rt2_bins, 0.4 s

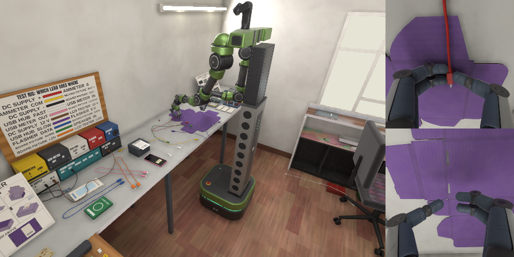R 415 -171 871, 0 0 -100, -5 100 0, 20, tips 0 -19 129, 12 18 130, -12 18 130. L 623 12 801, -4 -7 -100, 99 -12 -3, 5, tips 0 12 126, 12 -11 129, -12 -10 129. Base. Camera -525 1483 1757, 47 -73 -50, -83 -55 2

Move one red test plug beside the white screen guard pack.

0 129 135 128 133 123 107 214 128 128 128 128 128 128 128 128 128 128 128 135 128 128 128 255 128 128 128 128 128 128 128 128 128 128 128 128
